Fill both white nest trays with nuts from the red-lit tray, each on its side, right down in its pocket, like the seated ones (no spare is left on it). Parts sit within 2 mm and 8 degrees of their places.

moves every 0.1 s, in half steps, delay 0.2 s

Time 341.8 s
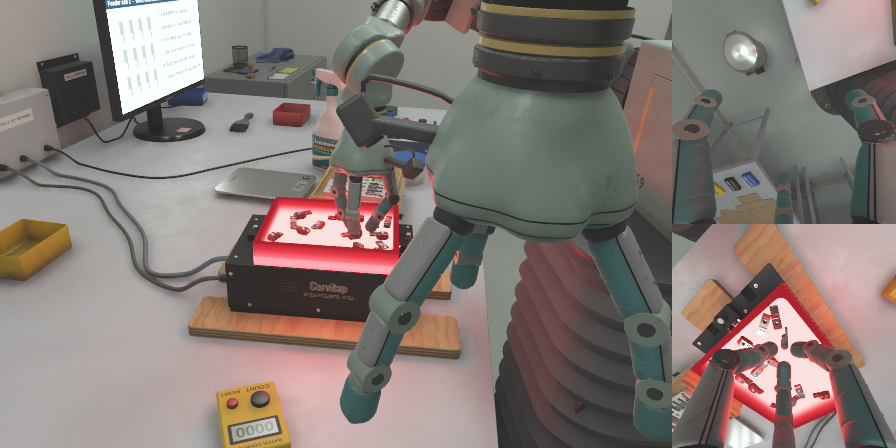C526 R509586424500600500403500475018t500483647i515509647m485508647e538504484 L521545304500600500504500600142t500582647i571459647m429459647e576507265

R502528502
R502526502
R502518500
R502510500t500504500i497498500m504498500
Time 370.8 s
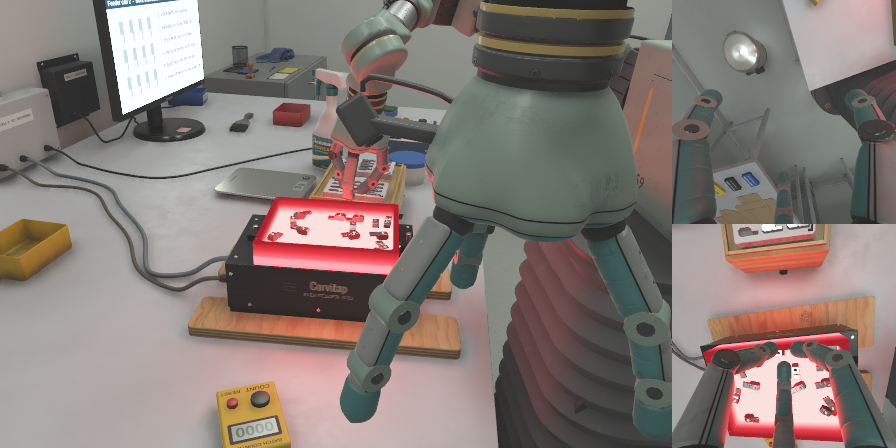C526 R506582451491597524576522439018t500483647i515508647m485509647e545508499 L521545304500600500504500600142t500582647i571459647m429459647e576507265

R503502442515442487500
R504504460510458492500
R503504476505474495500
R502504488503486496500
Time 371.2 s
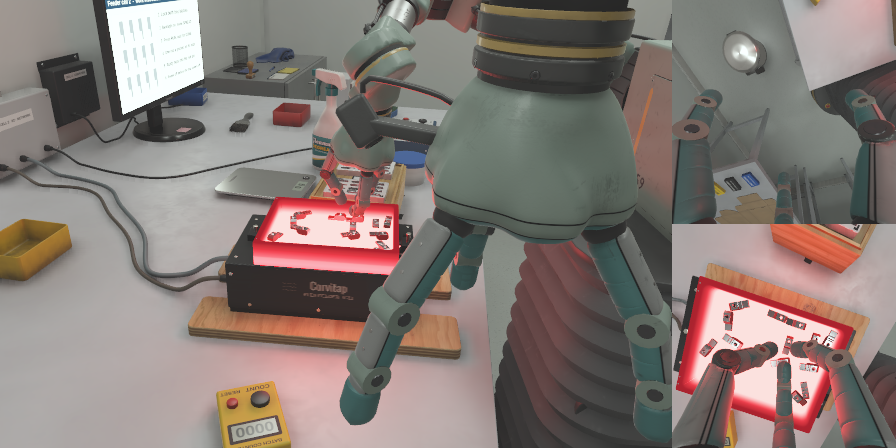C526 R506583438489595530596518477018t500483647i515508647m485509647e538504484 L521545304500600500504500600142t500582647i571459647m429459647e576507265

hold
hold
hold
hold
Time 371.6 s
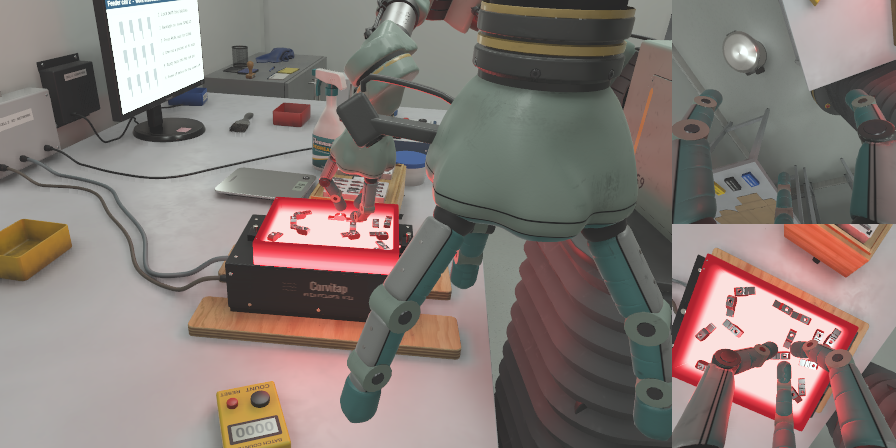C526 R506584436489594531598516485018t500483647i515508647m485509647e537503480 L521545304500600500505500600142t500582647i571459647m429459647e576507265

hold
hold
hold
R501498504
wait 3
R504518503
R502536502
R502544502
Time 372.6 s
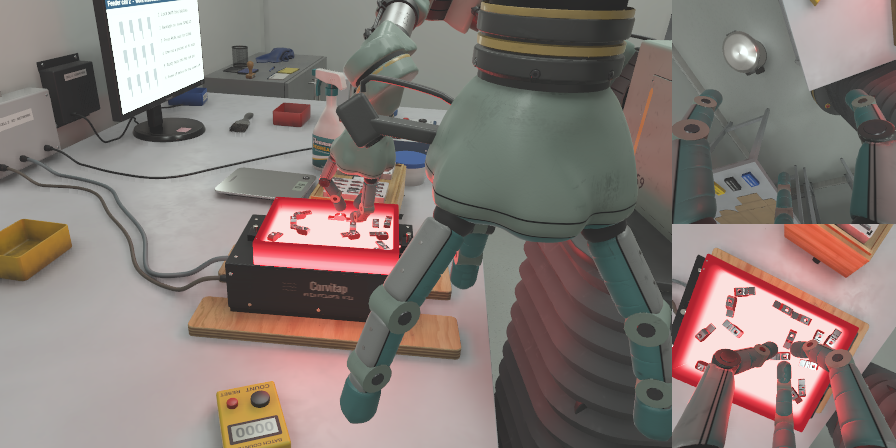C526 R506584436489594531598516485018t500483647i515508647m485509647e537504480 L521545304500600500504500600142t500582647i571459647m429459647e576507265

R502534500
R505520497
R505508493
R507504493
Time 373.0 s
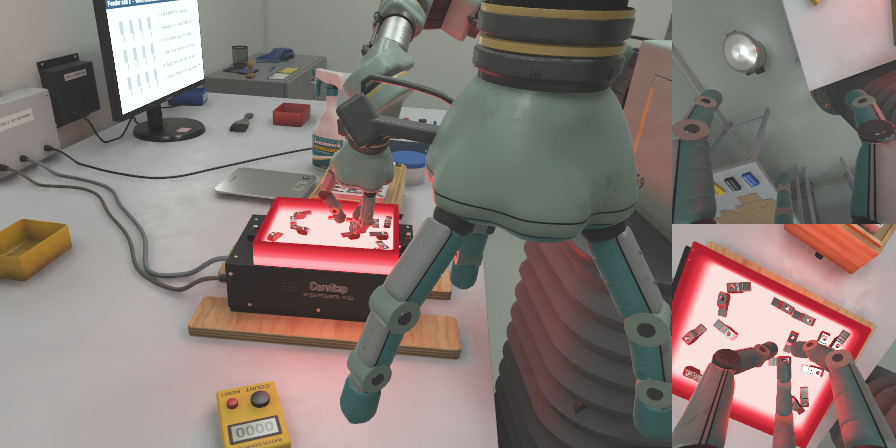C526 R506590436489594531598516485017t500483647i515508647m486508646e535507479 L521545304500600500504500600142t500582647i571459647m429459647e576507265

R506502491m496502502
R506500491m494503503
R506500489m493504504
R508500489m492505504
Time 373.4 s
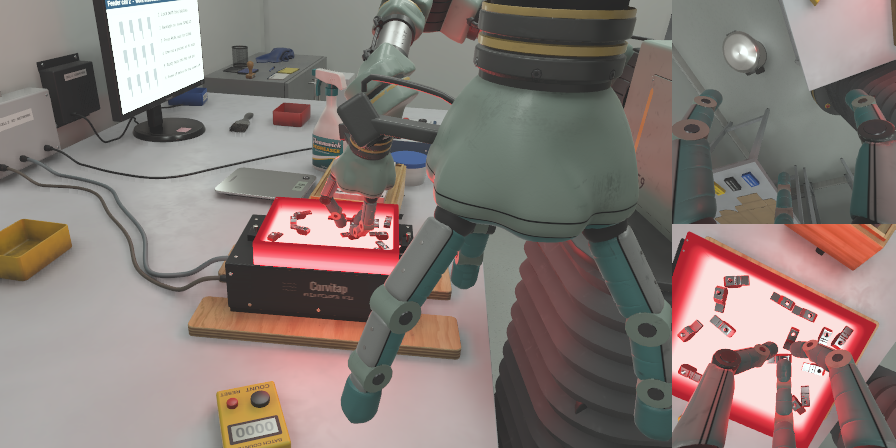C526 R507591435489594531598516485014t500483647i515508647m490506644e535508478 L521545304500600500504500600142t500582647i571459647m429459647e576507265

R508500489m491505504
R508498491m491505504
R506492491m498501501
R506478491m502499499
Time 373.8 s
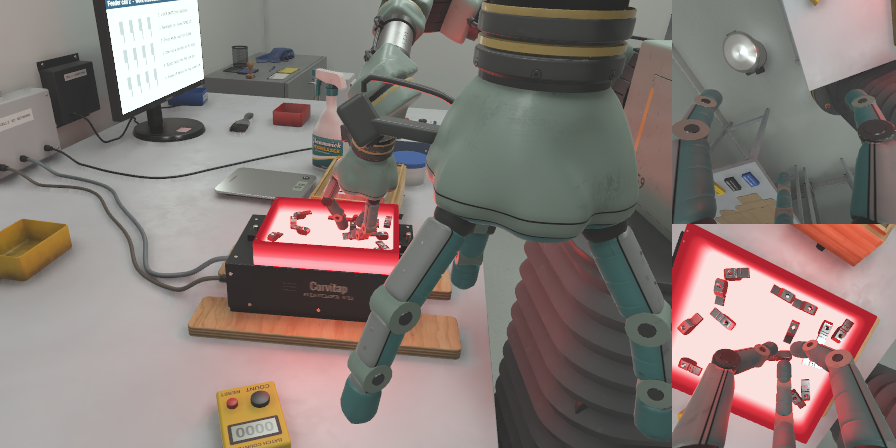C526 R507591433489594531598516485018t500483647i515508647m485509647e534508477 L521545304500600500504500600142t500582647i571459647m429459647e576507265

R505466493498498500500m504498499
R505462497499486496500m503498499
R504464501498472489500
R501472504495450483500
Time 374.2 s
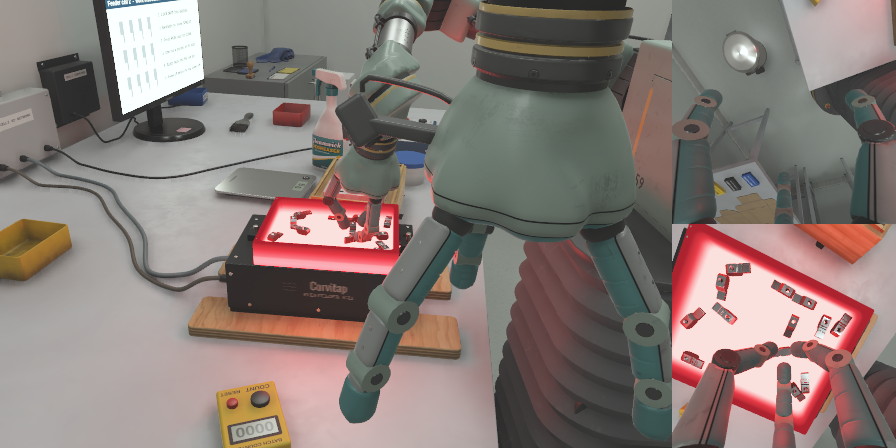C526 R508588431489595531598516486019t500483647i515508647m483510647e534507476 L521545304500600500505500600142t500582647i571459647m429459647e576507265

R501478506492432476500
R501484506491414472500
R501488506489404471500
R501494504489398473500
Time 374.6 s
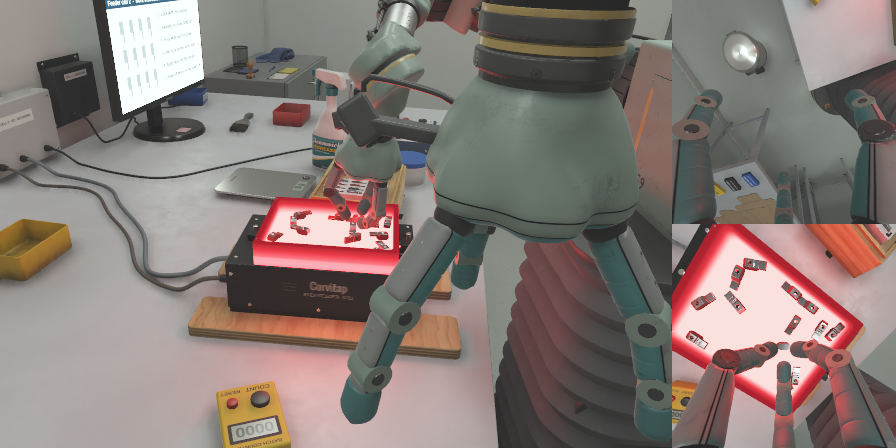C526 R508584431490596526599508508018t500483647i515508647m485509647e537504478 L521545304500600500504500600142t500582647i571459647m429459647e576507265

R501498506487396475500
R501500506486394477500
R501504506485396481500
R503504507485404485500
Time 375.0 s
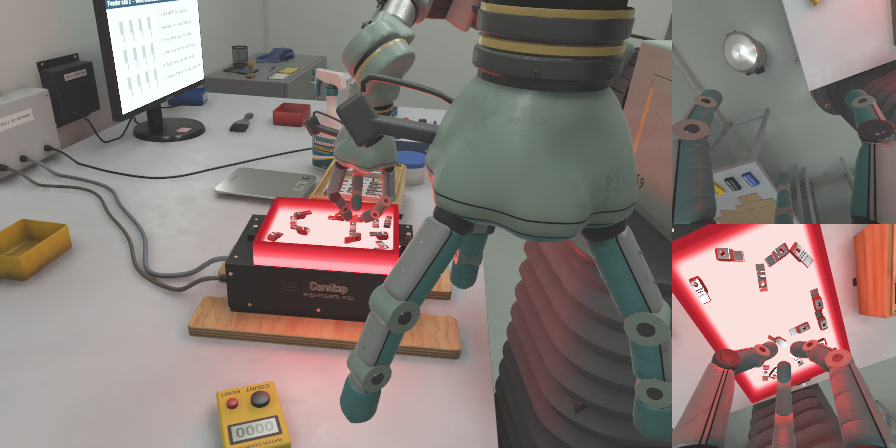C526 R508583431494599516581496559018t500483647i515508647m485509647e539503484 L521545304500600500505500600142t500582647i571459647m429459647e576507265

R503506507486414489500
R501506504487432491500
R502508502491448494500
R502506502493466496500
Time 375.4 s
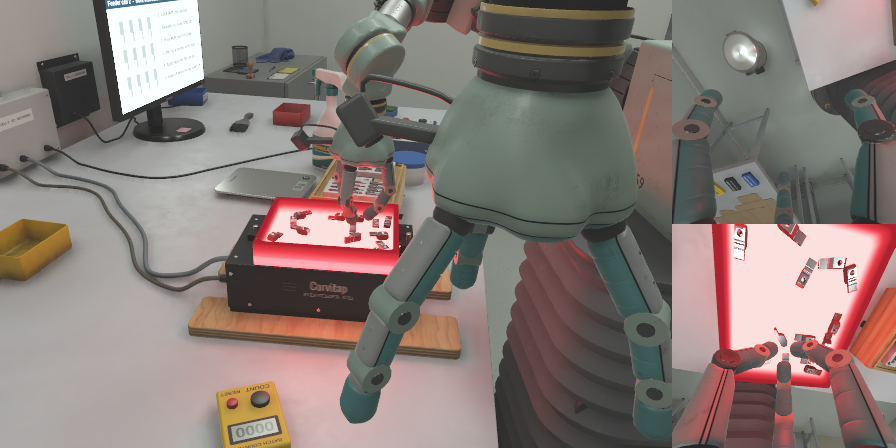C526 R508584432498600505537496593018t500483647i515508647m485509647e540506489 L521545304500600500504500600142t500582647i571459647m429459647e576507265

R502506502496480499500
R502502502498490500500
hold
hold
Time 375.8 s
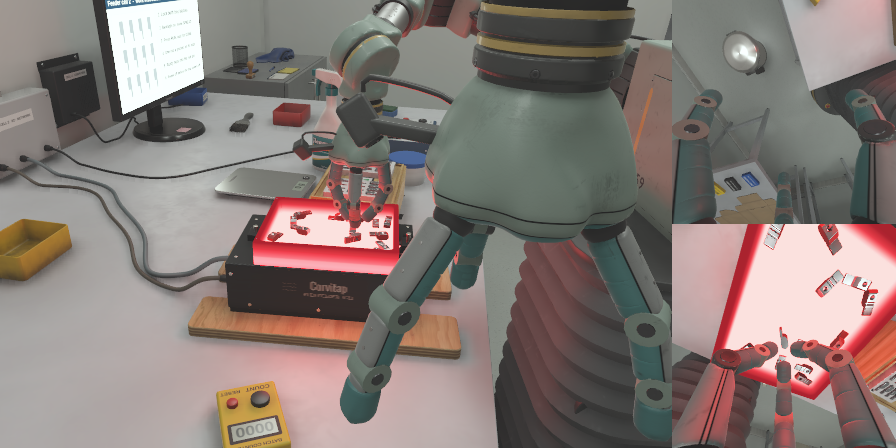C526 R508585432500600500514500599018t500483647i515508647m485509647e540508492 L521545304500600500504500600142t500582647i571459647m429459647e576507265

hold
hold
R504510503
R504522503
R504528503
